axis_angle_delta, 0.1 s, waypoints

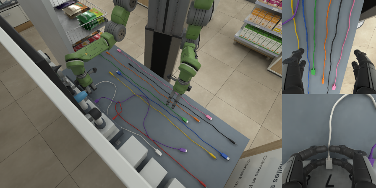R 495 -280 26, -1 0 -100, 35 94 -1, 3, tips 19 -11 129, 18 8 129, -18 14 130, -18 -15 130. L 350 238 69, 0 0 -100, -96 26 0, 126, tips 18 74 147, 18 -74 147, -18 -74 147, -18 74 147. Base. Camera 843 216 821, -48 -20 -85, -39 92 1

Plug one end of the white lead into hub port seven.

right position: 0.0 0.0 0.0; gripper: 2.4; thumb: 0.0 -0.9 0.1; index: 0.0 1.2 0.2; middle: 0.0 0.6 0.0; ring: 0.0 -0.4 0.0
left position: 0.0 0.0 0.0; rotation: 0.03 -0.04 -1.00 0.8
base: 0.1 -0.1 0.0
